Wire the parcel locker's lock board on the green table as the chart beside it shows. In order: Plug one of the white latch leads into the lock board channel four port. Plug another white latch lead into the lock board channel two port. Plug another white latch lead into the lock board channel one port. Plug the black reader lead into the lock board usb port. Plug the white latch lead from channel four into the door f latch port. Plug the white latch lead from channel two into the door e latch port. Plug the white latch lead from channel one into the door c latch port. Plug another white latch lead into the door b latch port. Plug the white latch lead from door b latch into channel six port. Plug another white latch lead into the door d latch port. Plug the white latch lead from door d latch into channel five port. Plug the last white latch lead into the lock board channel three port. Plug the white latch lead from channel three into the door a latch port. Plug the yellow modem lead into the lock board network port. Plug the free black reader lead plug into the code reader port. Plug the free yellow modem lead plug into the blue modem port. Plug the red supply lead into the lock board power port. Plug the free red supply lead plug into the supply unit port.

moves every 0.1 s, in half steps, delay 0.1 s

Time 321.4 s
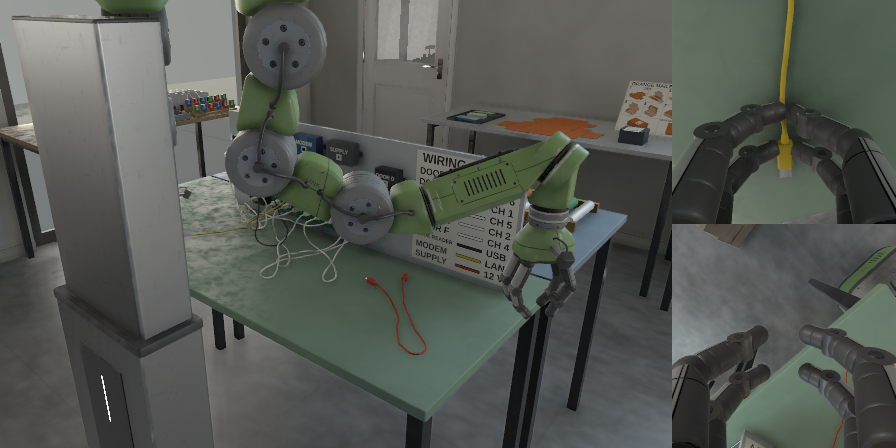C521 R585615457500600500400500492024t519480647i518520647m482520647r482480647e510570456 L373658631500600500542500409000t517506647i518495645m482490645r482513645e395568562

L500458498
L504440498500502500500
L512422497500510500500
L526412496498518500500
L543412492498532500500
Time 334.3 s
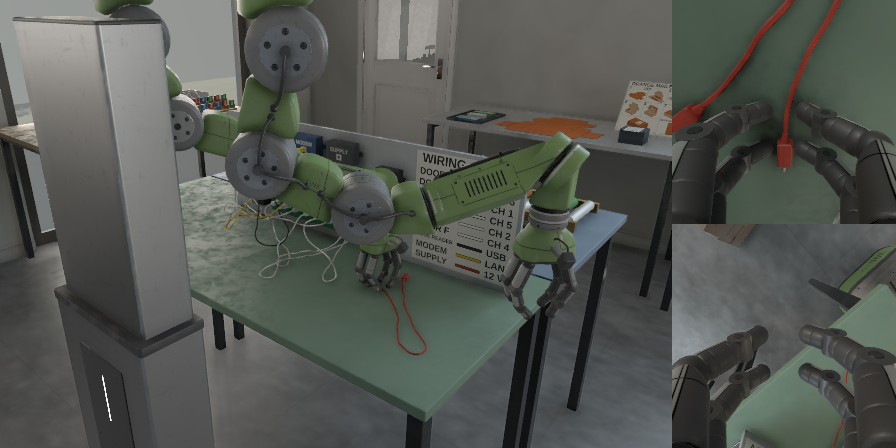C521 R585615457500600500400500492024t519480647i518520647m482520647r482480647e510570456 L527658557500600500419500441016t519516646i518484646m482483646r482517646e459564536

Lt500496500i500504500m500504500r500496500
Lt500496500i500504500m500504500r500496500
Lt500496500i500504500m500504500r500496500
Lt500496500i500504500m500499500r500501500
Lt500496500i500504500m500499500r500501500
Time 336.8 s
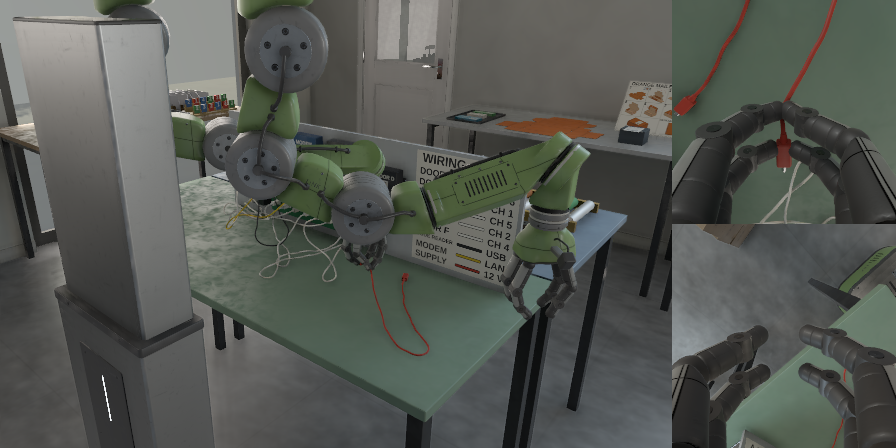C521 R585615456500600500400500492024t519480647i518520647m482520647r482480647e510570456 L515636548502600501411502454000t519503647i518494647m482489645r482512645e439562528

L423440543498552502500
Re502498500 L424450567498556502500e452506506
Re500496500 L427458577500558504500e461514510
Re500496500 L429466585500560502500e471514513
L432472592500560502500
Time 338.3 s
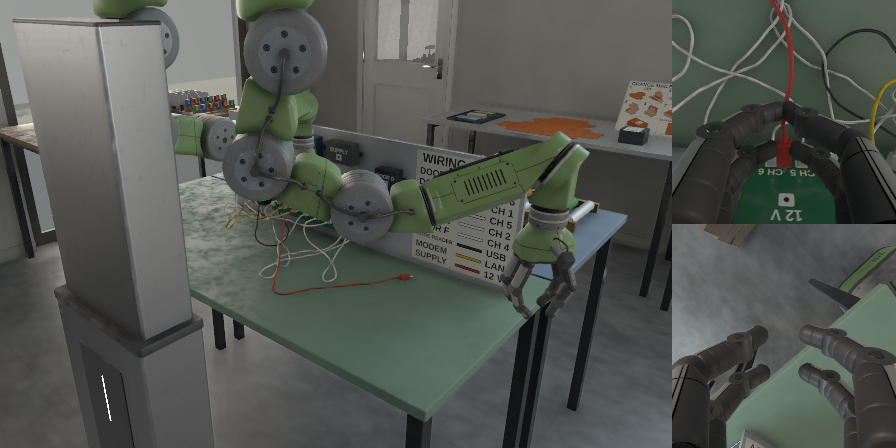C521 R585615457500600500400500492024t519480647i518520647m482520647r482480647e510569456 L480624614501600500424501565000t519503646i518494647m482489645r482512645e433564553

L529518536
L520508522
L509500511
L502498504502500498500
L500498500
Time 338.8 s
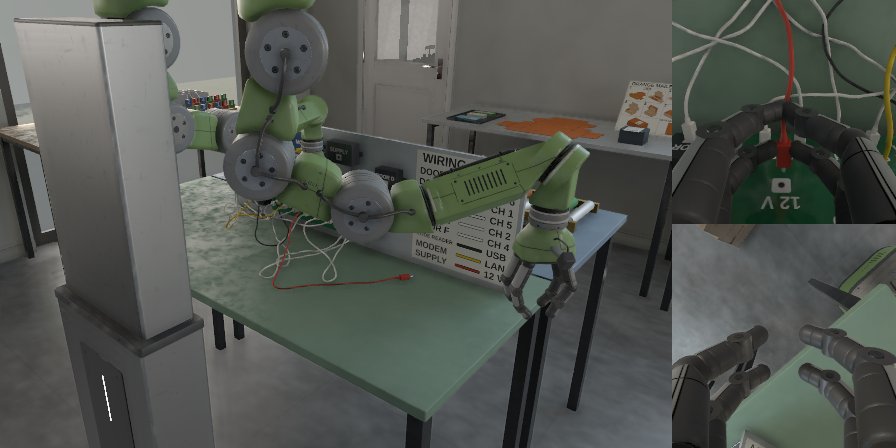C521 R585615457500600500400500492024t519480647i518520647m482520647r482480647e510569456 L485626620501600501424500565000t519503646i518494647m482489645r482512645e437563558

hold
Le502488502
L502498504502502500500
L507494509502506500500
L507496509
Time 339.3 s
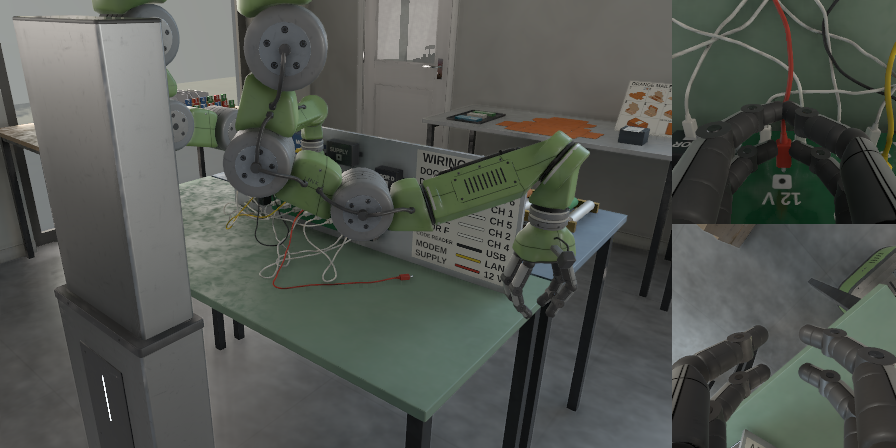C521 R585615457500600500400500492024t519480647i518520647m482520647r482480647e510569456 L486626621501600502425500566000t519503646i518494647m482489645r482512645e437561558

L507498507
L505498508
L505496508
L503496506502500498500
L505496506
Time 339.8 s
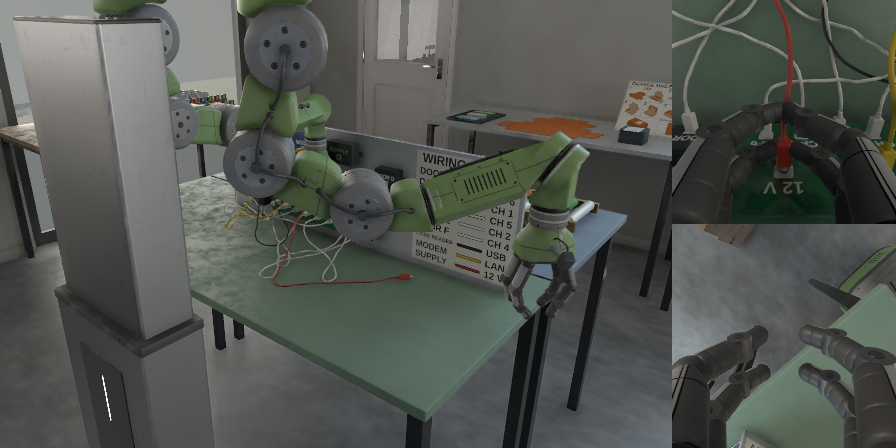C521 R585615457500600500400500492024t519480647i518520647m482520647r482480647e510569456 L488626623501600502426500567000t519503646i518494647m482489645r482512645e439560561

L505496510504500498500
L507496511504500496500
L507498511504500496500
L509496511504500496500
L509496513
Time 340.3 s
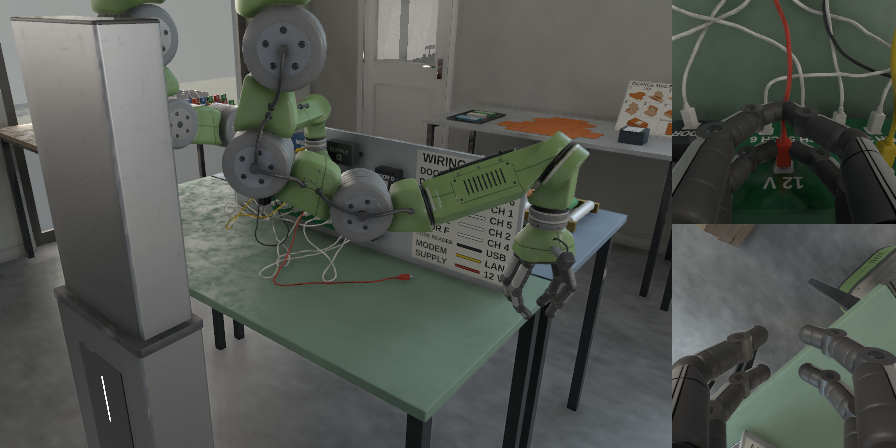C521 R585615456500600500400500492024t519480647i518520647m482520647r482480647e510569456 L489626624503600504426500568000t519503646i518494647m482489645r482512645e439560561

L509498511504498496500
L509498513506498495500
L511498515
L512498517504500496500
hold
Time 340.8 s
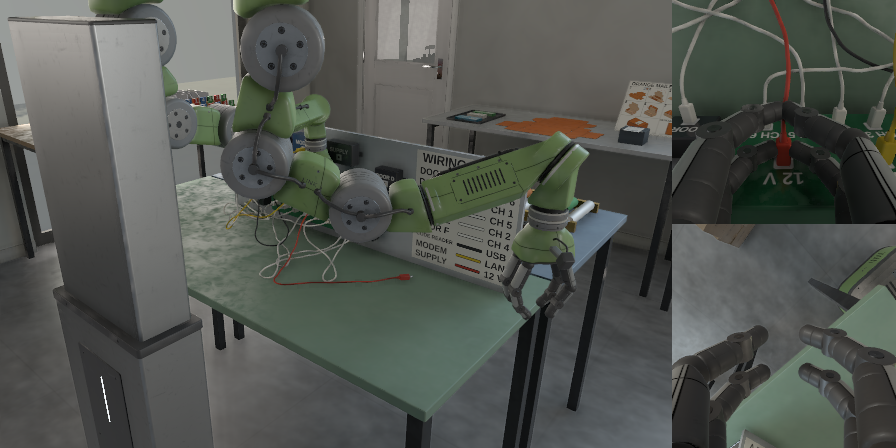C521 R585615456500600501400501492024t519480647i518520647m482520647r482480647e510569456 L489626624505600506426500568000t519503646i518494647m482489645r482512645e439561561

hold
L505498508
L500498502
L498498498
L496498496
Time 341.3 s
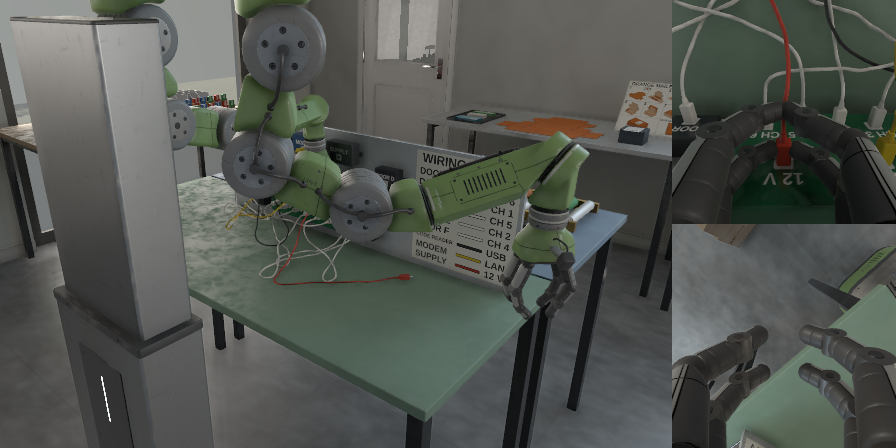C521 R585615457500600500400500492024t519480647i518520647m482520647r482480647e510569456 L489626624506600506426500568000t519503646i518494647m482489645r482512645e438562559

hold
hold
L498498498500500500500t499467476i500545463m500543468r500458469
L498498500t499477484i500534475m500534479r500467479
Lt499499496i500509493m500511495r500489495
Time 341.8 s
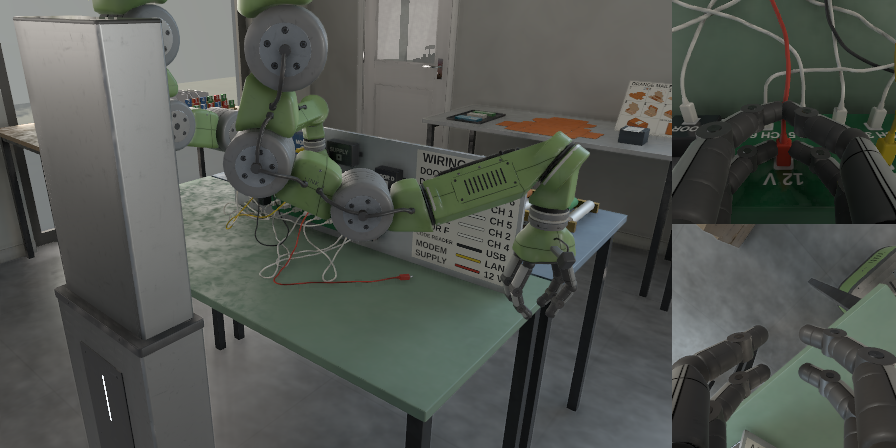C521 R585615457500600500400500492024t519480647i518520647m482520647r482480647e510569456 L489626624506600506426500567000t519503646i518494647m482489646r482512645e438562559

Lt500515500i500488500m500494501r500506501
L498496500t500517500i500484500m500491501r500509501
L498494500i500483502m500491501r500509501
L496490496t500506501i500491501r500506501
L491484491498500502500m500498500r500502500
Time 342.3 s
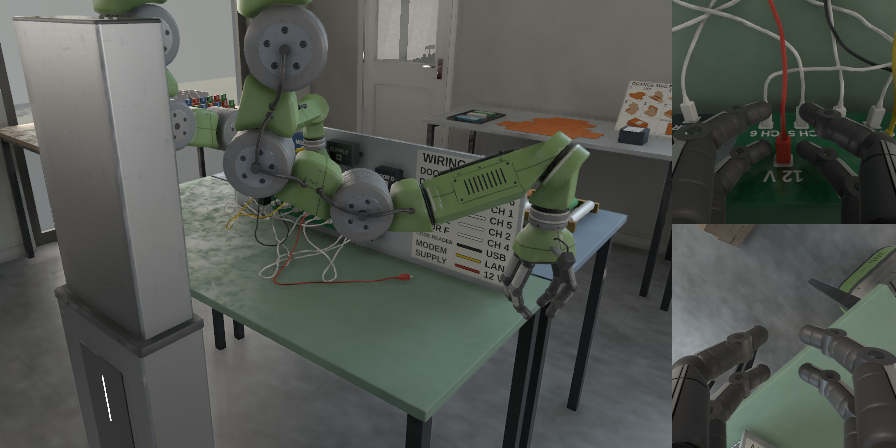C521 R585615457500600500400500492024t519480647i518520647m482520647r482480647e510569456 L489625624506600506426500567025t519521646i518479646m482479647r482521647e438561559

L484472481i500501500r500499500
L475460472496500502500i500501500m500501500r500499500
L464452459494500505500
L453448446494500505500
L450448430494500505500
